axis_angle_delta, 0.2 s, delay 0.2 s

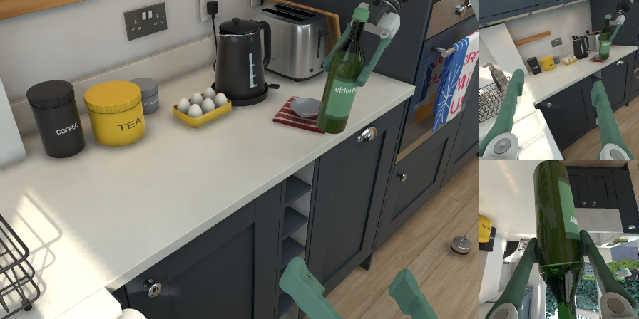R 267 -572 498, 53 53 -66, -78 61 -13, 72. L 390 107 584, 32 -94 -7, -87 -27 -42, 124. Camera 494 404 943, 1 -82 -58, -100 -1 -1

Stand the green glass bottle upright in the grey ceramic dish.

right position: 3.4 -8.4 2.1; rotation: 0.19 0.25 -0.95 16.7; gripper: 4.4
left position: -0.1 0.1 0.0
